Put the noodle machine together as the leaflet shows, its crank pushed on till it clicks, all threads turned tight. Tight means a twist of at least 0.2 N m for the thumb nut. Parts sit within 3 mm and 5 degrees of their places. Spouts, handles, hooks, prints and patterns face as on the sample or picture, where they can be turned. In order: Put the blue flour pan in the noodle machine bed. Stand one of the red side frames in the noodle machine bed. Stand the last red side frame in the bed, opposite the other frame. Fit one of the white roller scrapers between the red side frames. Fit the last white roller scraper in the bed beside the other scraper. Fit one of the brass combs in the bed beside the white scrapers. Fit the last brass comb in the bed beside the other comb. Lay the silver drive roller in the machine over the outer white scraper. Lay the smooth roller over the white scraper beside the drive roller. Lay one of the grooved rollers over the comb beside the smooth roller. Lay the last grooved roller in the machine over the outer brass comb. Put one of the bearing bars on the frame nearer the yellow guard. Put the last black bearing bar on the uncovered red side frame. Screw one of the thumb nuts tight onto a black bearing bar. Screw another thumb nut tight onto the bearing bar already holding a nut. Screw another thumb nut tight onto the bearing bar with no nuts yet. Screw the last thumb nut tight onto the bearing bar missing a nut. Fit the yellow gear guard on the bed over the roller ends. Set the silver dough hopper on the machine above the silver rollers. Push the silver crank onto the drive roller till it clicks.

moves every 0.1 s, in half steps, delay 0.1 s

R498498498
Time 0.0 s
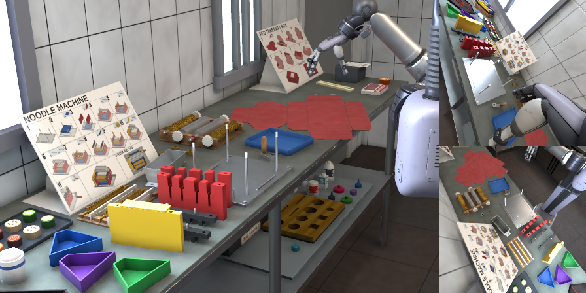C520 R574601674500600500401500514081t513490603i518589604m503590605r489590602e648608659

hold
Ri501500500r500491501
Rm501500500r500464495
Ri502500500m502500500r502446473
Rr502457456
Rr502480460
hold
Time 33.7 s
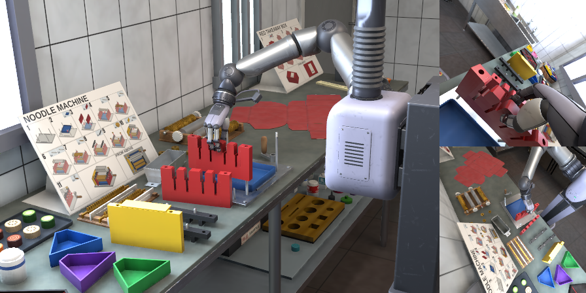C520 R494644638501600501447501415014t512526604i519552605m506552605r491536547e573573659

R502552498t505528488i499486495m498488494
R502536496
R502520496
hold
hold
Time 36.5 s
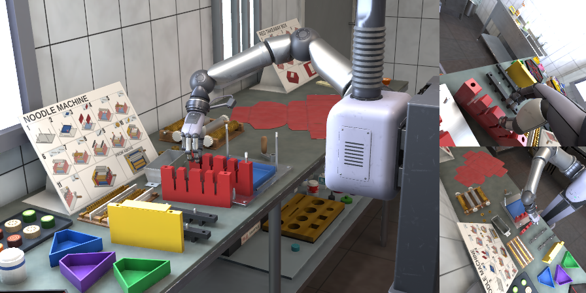C520 R478643622501600500467500406024t512521605i520558606m505558605r491534555e553576650

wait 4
R500500500
hold
hold
hold
R500520498t500498500i500502499m500502500
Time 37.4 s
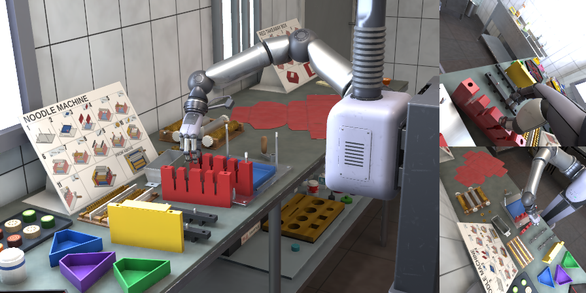C520 R478643621501600500467500406024t512521605i520558606m505558605r491534555e552577650

R500540498
R500556498500498502500
R500560498
R500556498
R500546498
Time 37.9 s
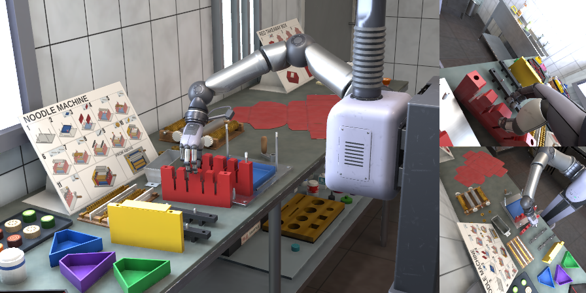C520 R478652622500600500468500405028t512519605i520560605m505559605r491534555e550581651

R500530498
hold
hold
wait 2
Rt501506500i500496500m500495500
hold
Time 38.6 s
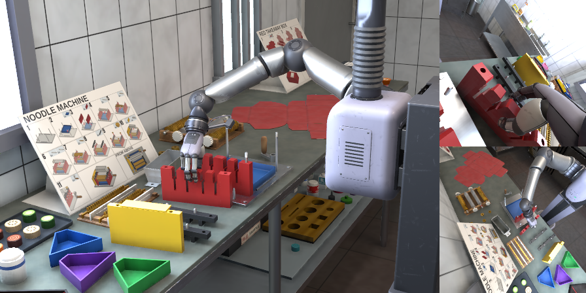C520 R477656622500600500468500405028t512519605i520560605m505559605r491534555e550583652

Rt500506500m500495500
Rt500505500i500496500m500495500
Rt500501500m500497500
Rt500500499i500496501m500500499
Rt500507498i499499500m500496499
Rt502519494i498494498m499492497r500500498
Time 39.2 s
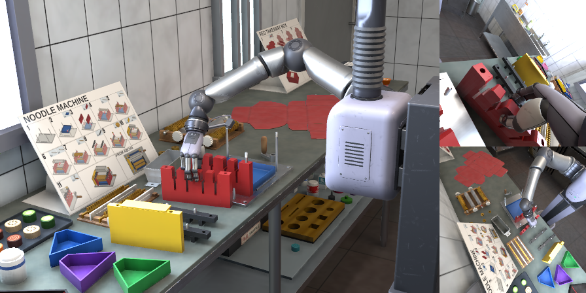C520 R477656621500600500468500405018t513524605i521554606m506554605r491534555e550583652

Rt503527489i498489495m499487494
Rt503528487i498488495m499486493r500500497
Rt503527488
Rr500500498
Ri499488496r500500498
Rr500500498
hold
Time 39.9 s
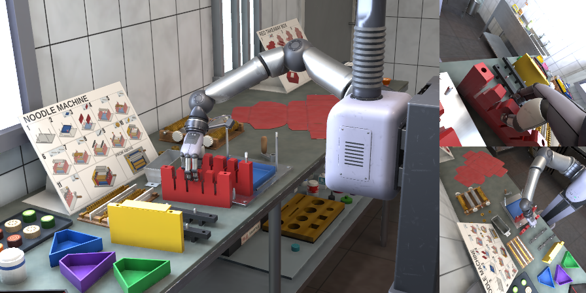C520 R477656622500600500468500405014t513527604i520554605m505553605r491534550e550583652

Rr500501498
R502496496
R502480496
R502458496r500501498
R500424498500502500500
R502398498500504500500
R502372498
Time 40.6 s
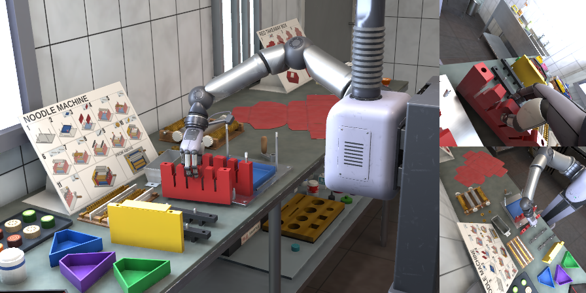C520 R477652622500600500468500405014t513527604i520554605m505553605r491535547e551581651

R502360498500506500500
R506352503500506500500
R513356513500508500500
R530370535500508500500
R547390559500510500500
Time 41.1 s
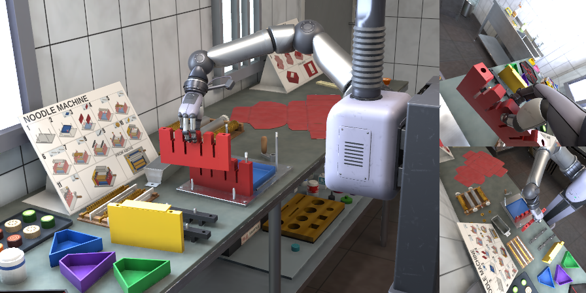C520 R478626623500600500464500407014t513527604i520554605m505553605r491535547e556570649

R565422584500510500500
R575450601500510500500e578500538
R582474608500508500500
R584486610500508500500
R584492610500508500500
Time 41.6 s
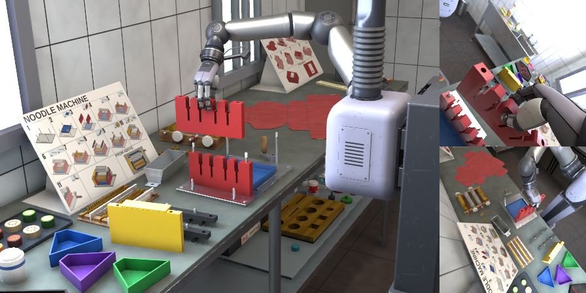C520 R490612639500600500458499409014t513527604i520554605m505553605r491535547e570566654

R586496609502508500500
R584496610502508500500
R584500612502508500500
R582506608500510500500
R577516600500510500500
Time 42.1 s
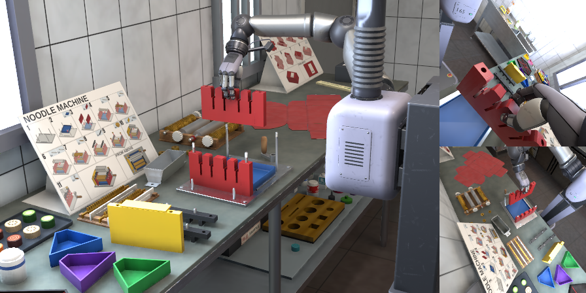C520 R508612664499600500453500412014t513527604i520554605m505553605r491535547e586572661

R560526576
R542530550502504498500
R521524524
hold
R504502500500502500500
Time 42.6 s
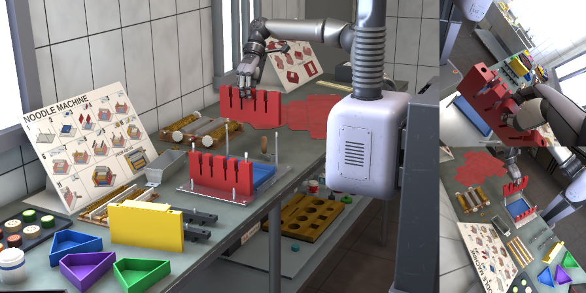C520 R517617677499600500449500414014t513527604i520554605m505553605r491535547e591576663

Rt502526489r500501500
R502494496
hold
hold
hold
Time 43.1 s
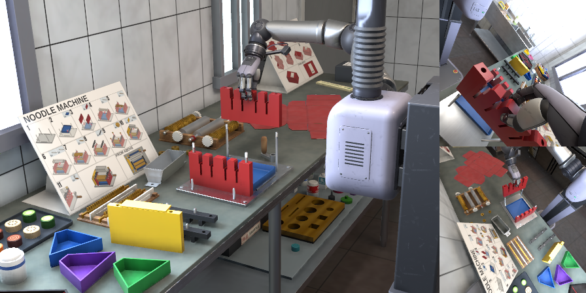C520 R518618678500600500448500414014t513527604i520554605m505553605r491536547e591576663

R499492494
hold
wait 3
R502502496502498500500
R504510496502496500500
R504516496i498487495m500486494
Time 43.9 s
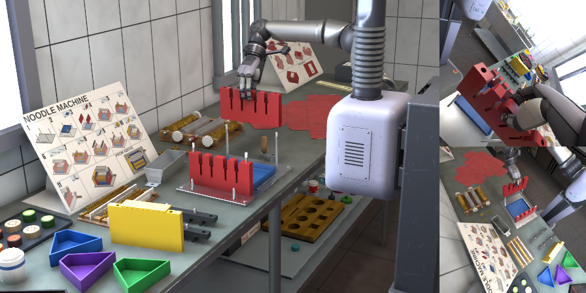C520 R517618677500600500449500414014t513527604i520554605m505553605r491536547e591576663

R504516498
R502510498
hold
hold
hold
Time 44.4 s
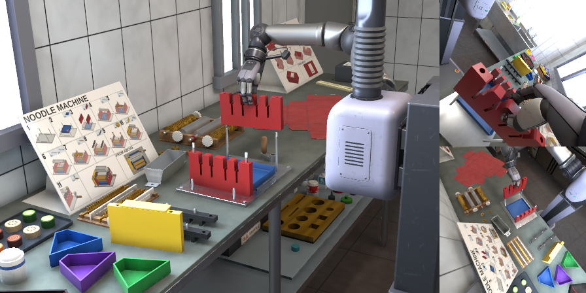C520 R518621678500600501450500413014t512527604i520553605m507554606r491536547e592577664

hold
hold
hold
R502496498
hold
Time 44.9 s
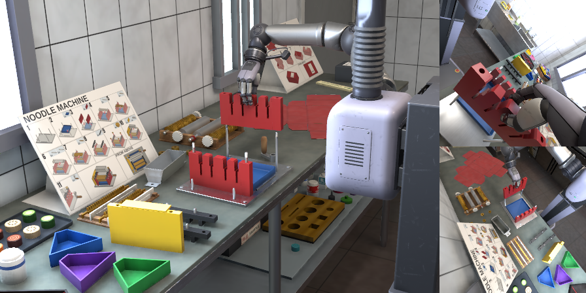C520 R518621677500600501450500413014t512527604i520553605m507554606r491536547e592577664

hold
hold
R502494496
hold
hold
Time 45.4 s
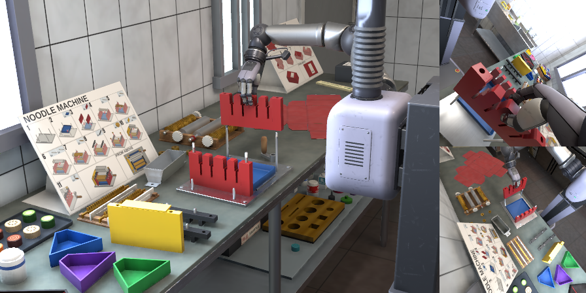C520 R518622678500600501450500413014t512527604i520553605m507554606r491536547e592577664

R502494496502504502500
R501494494502508504500
R501494494502510504500
R502492496502510504500
hold
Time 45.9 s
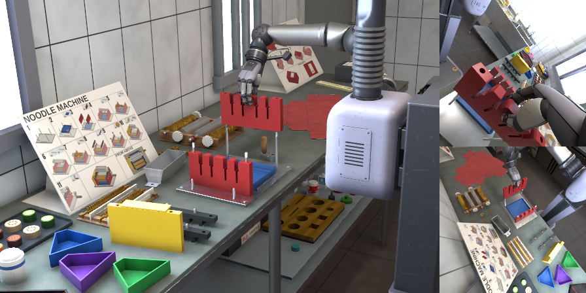C520 R518621677498600502446500416014t512527604i520553605m507554606r491536547e594577664

R500494496
hold
Rt504526489m498485493
hold
hold
R502502498
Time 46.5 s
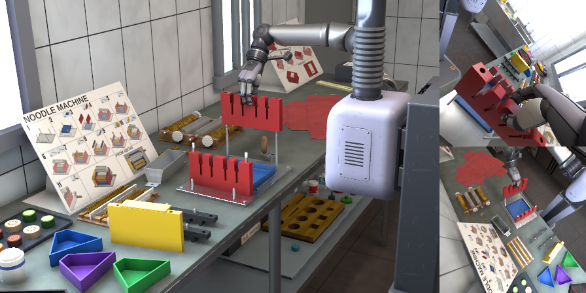C520 R518621677498600502445501417014t513527604i520553605m507553605r491536547e595577664

R502508498500500502500
R502514498
R502514496
R502512496
hold
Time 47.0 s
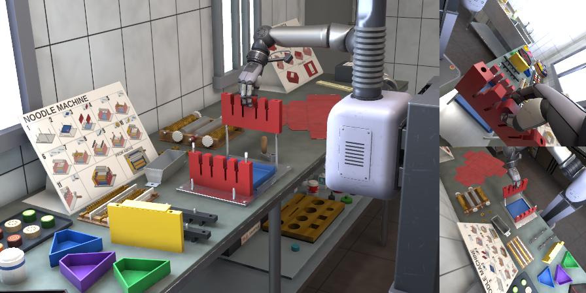C520 R518623677497600502445500417014t513527604i520553605m507553605r491536547e595578664

hold
R502510500
hold
hold
R506496495
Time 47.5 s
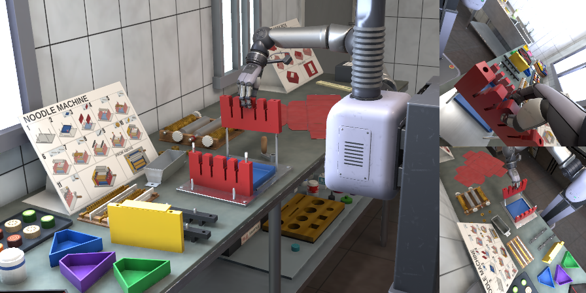C520 R517624678496600502445500417014t512527604i520553604m506553605r491536547e595578664

R508488495
R508480495
R505476493
hold
R500486496
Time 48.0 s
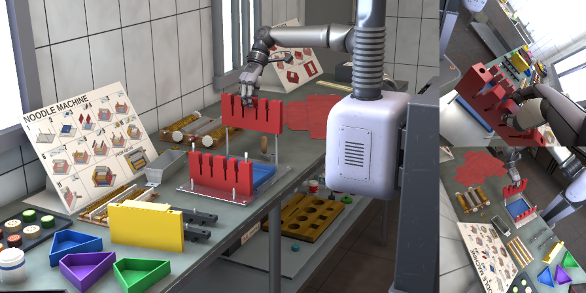C520 R518622678497600502445500417014t513527604i520553604m507553605r491536547e595578664

hold
hold
hold
hold
R498494496502496498500
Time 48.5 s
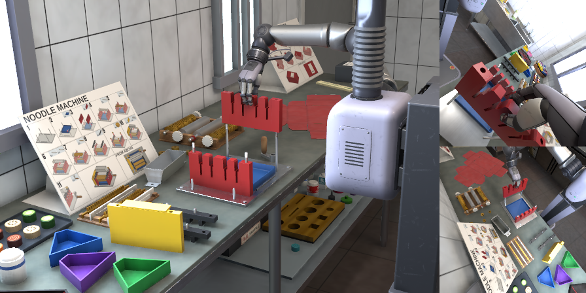C520 R518621678497600502445500417014t513527604i520553604m507553605r491536547e595578664

R497494494502494498500
Rt504527488i498489496
hold
R500494496
hold
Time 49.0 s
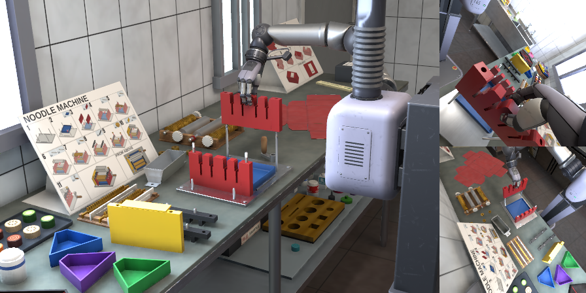C520 R518621677498600503447501415014t514527604i520553605m507553605r491536547e594577664

hold
R500494498502496500500
R502494498502494500500
R502494498502492500500
hold
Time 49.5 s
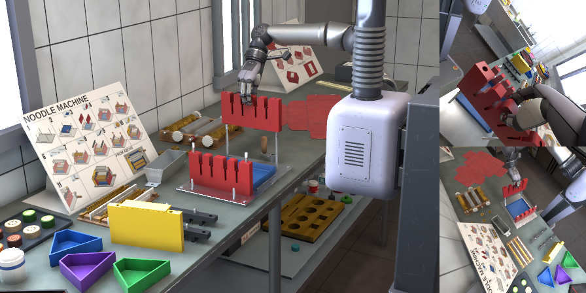C520 R517621678498600503448502414014t514527604i520553605m507553605r491536547e593577663

R502494496502494500500
hold
Rt502526489
R500494496500500500500
hold
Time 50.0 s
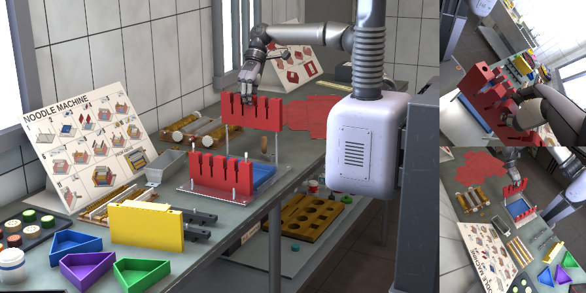C520 R518621678498600504451502413014t514527604i520553605m507553605r491536547e592577663

hold
R502502496
R502508496500500502500
R502514496
R502514496
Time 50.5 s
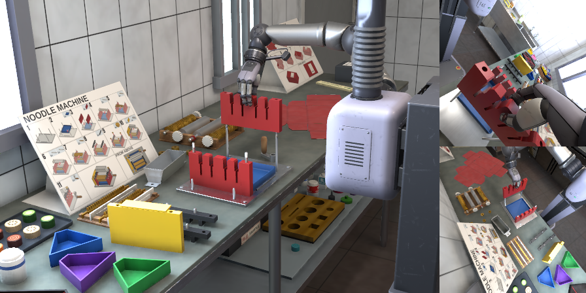C520 R517622678498600504451502413014t514527604i520553605m507553605r491536547e592577664

R502510496
hold
hold
hold
Rt501526488i499489496m498485492
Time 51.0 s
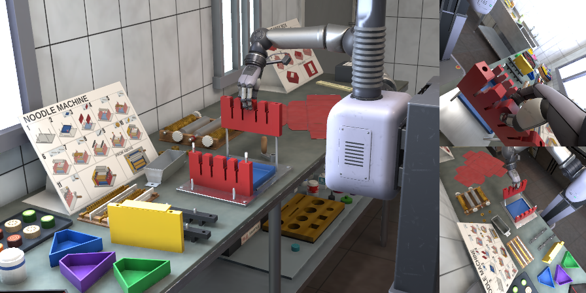C520 R518625677497600503451502413014t514527604i520553605m507553605r491536547e593578664

hold
R500506496
R500528496
R500554496
R502576498
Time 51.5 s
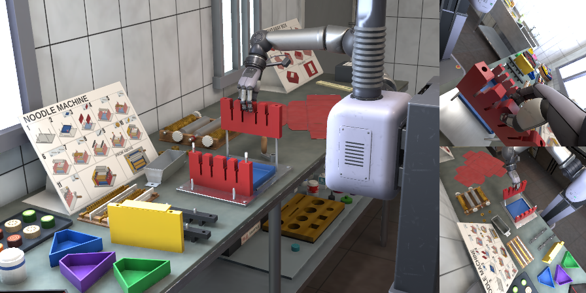C520 R517628677497600504451502413014t513527604i521553605m506553605r491536547e593578664

R502586498
R502592496
R502588496
R502578496e493532511
R502562496
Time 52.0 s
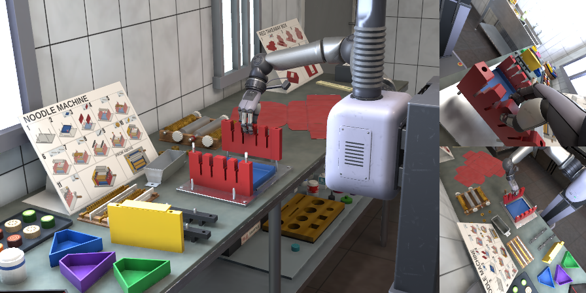C520 R518646678497600503451502413014t513527604i521553605m506553605r491536547e592584666

R500544496
R500526496
hold
hold
hold
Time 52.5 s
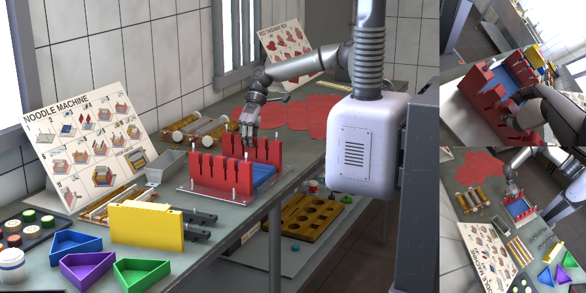C520 R517654677497600503451502413014t513527604i521553605m506553605r491536547e591588667

R502500498t500520492i499492497m499489495
Rt500507498i500497499m499496498
Rt500499500i500501500m500501500
Rt500498500i500502500m500502500
Rt500497500i500504500m500503500
Rm500503500
Rt500498500
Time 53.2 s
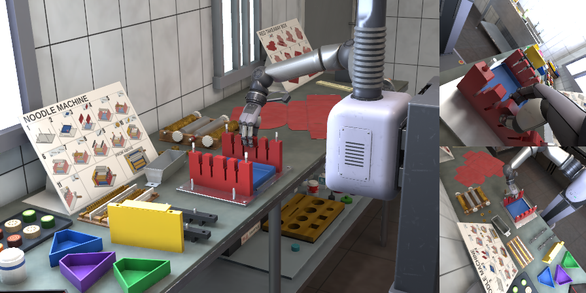C520 R518654677497600504451502413021t513523604i521556605m506555605r491536547e591588667

Rt500498500i499499500m500502500r500499503
R500496496i499499501r500499504
R500482498i499500501r500499504
R500466498t499499500r500499504
R500448498m499500500r500499504
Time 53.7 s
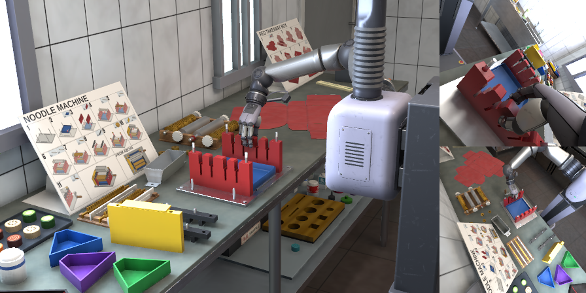C520 R518654677497600504451502413024t513521604i520557605m506558605r491535551e591588667

R500434496r500499504
R500420496
R500412498
R500420498
R500436498
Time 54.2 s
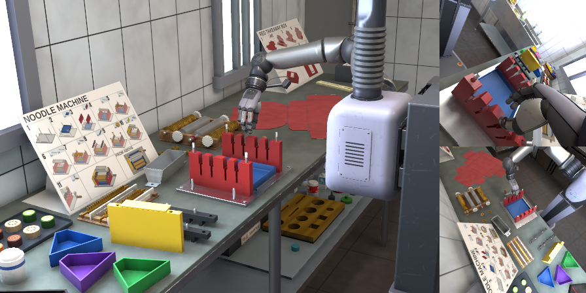C520 R518641677497600504451502413025t512521604i520557606m505558605r492534555e593583666

R500460498
hold
hold
hold
hold
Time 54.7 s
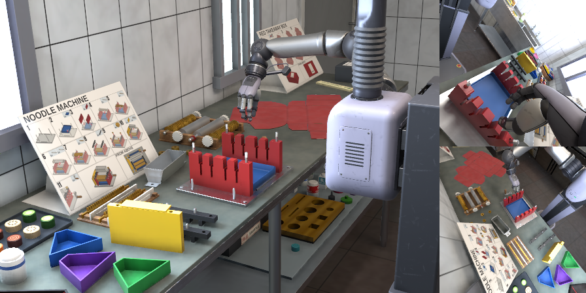C520 R518633678497600504451502413025t512521604i520557606m505558605r491534556e593581665

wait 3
R500500498
hold
hold
B500502498
B502510494
B504521487
B507533479
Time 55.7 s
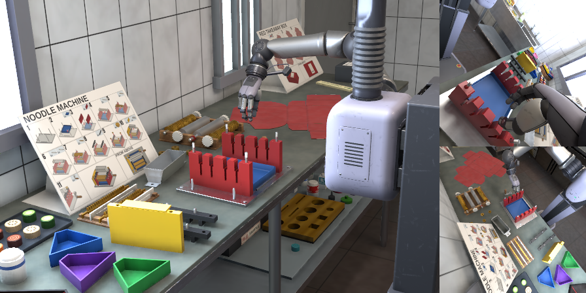C520 R518633676497600503450501414025t512521604i520557606m505558605r491534556e592581662

B509543472
B511552467
B513558463
B514563460
B515565458
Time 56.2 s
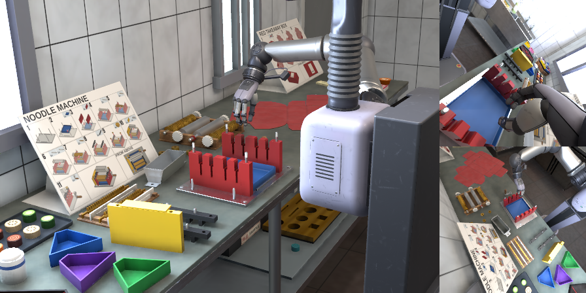C520 R513633665497600504441502420025t512521604i520557606m505558605r491534556e587581645

B515566457
B515565458
B514562460
B513556463
B511549467
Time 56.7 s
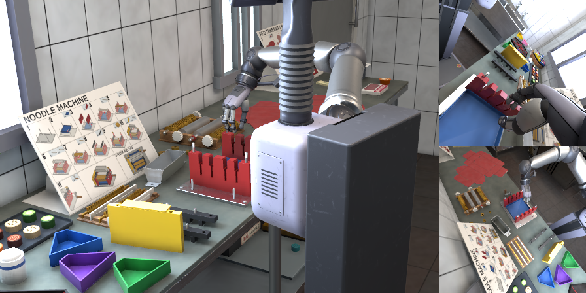C520 R505633649498600504428502430025t512521604i520557606m505558605r491534556e574581615

B508541473
B506531480
B504520487
B502509494
R502500502
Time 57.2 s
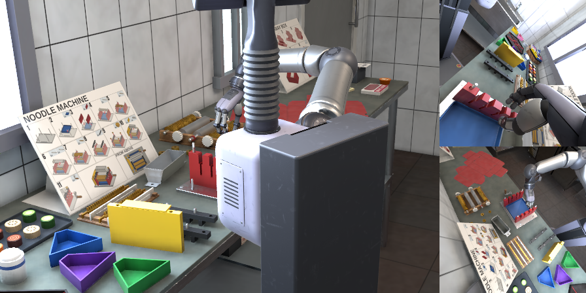C520 R501633643499600504424502435025t512521604i520557606m505558605r491534556e568581605

hold
hold
hold
hold
hold
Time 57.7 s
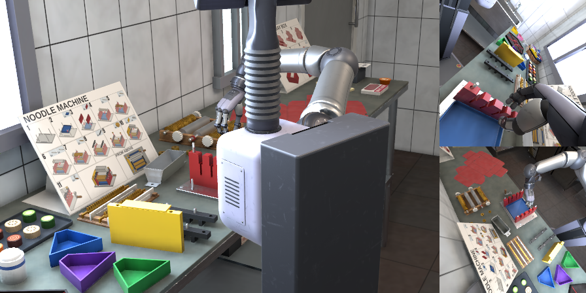C520 R501633643499600504424502435025t512521604i520557606m505558605r491534556e568581605

hold
R497502476500506500500t500503500i500496500m500497500
R493506450500512500500t500505500i500494500m500495500
R487512417500522500500t500505500i500494500
R484516389500528500500t500504500m500496500
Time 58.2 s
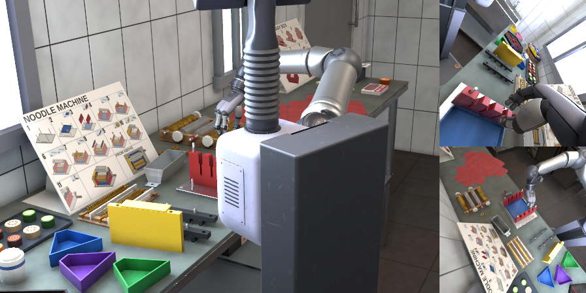C520 R501634638499600504420502440016t513525604i520552606m505554605r491534556e572581603

R480520369498534500500t500504499i499497499m500498499
R477522360498536500500t501515495i499492497m500493497r500500498e577550468
R471524360498538500500t500503499i500498499m500498499r500500499e566566477
R461524365498540502500t501510497i499496499m500495499r500500498e543560487
R440522388498544502500t502514494i499494497m500493497r500500498e502506500
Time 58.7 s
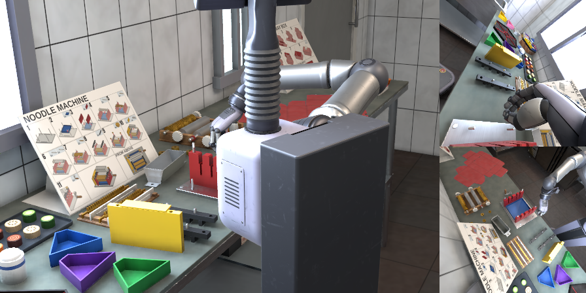C520 R497638614501600504409502459002t513534602i520547604m505549603r492534554e584587598

R418522412498546502500t500493502i500504501m500503501r500500501e457444511
R394522451496546500500t499490504e406398522
R377522483496544500500m500505503e368384524
R366520510496542502500r500500501
R362518527496540502500
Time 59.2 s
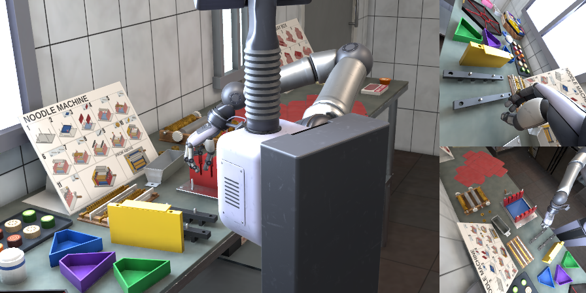C520 R480643602502600503401502488010t512529605i519550605m505551605r492534555e575577600

R361516537498538502500
R362516541498538502500
R360514541498538502500
R360514541498538502500
R360516541500538502500e349508478
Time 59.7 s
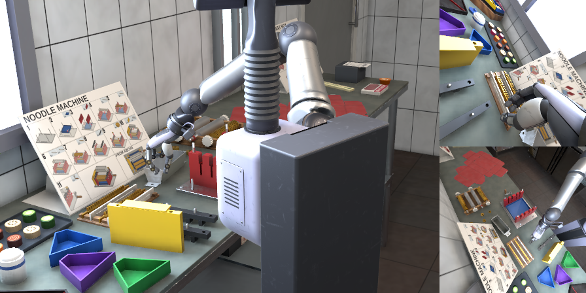C520 R450646610501600500401501517011t512528605i519551605m505551605r492534555e536563600

R362518543500538502500
R368528540500538502500
R379538537500538502500
R406546526500532502500
R439546517502524502500
